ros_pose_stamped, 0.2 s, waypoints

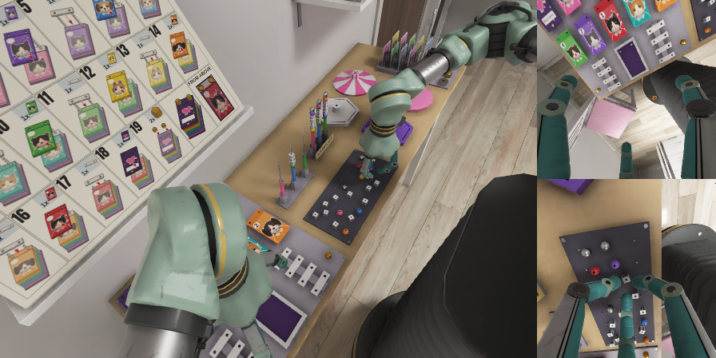R 428 -227 44, 0 0 -100, -78 63 0, 21, tips 0 -18 146, 16 9 147, -16 9 147. L 420 269 257, 0 0 -100, 0 -100 0, 142, tips 0 82 147, 71 -41 147, -71 -41 147. Camera 282 303 699, 45 -42 -79, -79 -59 -14
right_pose: {position: {x: 0.4282, y: -0.2275, z: 0.0445}, orientation: {x: 0.430, y: -0.903, z: -0.002, w: 0.000}}
right_gripper: {position: 0.0208}
right_thumb: {thumb_x: 0.0000, thumb_y: -0.0183, thumb_z: 0.1465}
right_index: {index_x: 0.0159, index_y: 0.0091, index_z: 0.1466}
right_middle: {middle_x: -0.0160, middle_y: 0.0095, middle_z: 0.1468}
left_pose: {position: {x: 0.4205, y: 0.2694, z: 0.2571}, orientation: {x: -1.000, y: 0.000, z: 0.001, w: 0.000}}
left_gripper: {position: 0.1421}
left_thumb: {thumb_x: 0.0000, thumb_y: 0.0820, thumb_z: 0.1466}
left_index: {index_x: 0.0711, index_y: -0.0410, index_z: 0.1465}
left_middle: {middle_x: -0.0711, middle_y: -0.0410, middle_z: 0.1465}

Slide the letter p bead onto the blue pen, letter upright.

right_pose: {position: {x: 0.4294, y: -0.2264, z: 0.0352}, orientation: {x: 0.422, y: -0.907, z: -0.002, w: 0.001}}
right_gripper: {position: 0.0207}
right_thumb: {thumb_x: 0.0000, thumb_y: -0.0184, thumb_z: 0.1465}
right_index: {index_x: 0.0156, index_y: 0.0091, index_z: 0.1465}
right_middle: {middle_x: -0.0152, middle_y: 0.0090, middle_z: 0.1467}
left_pose: {position: {x: 0.4203, y: 0.2695, z: 0.2571}, orientation: {x: -1.000, y: 0.000, z: 0.001, w: 0.000}}
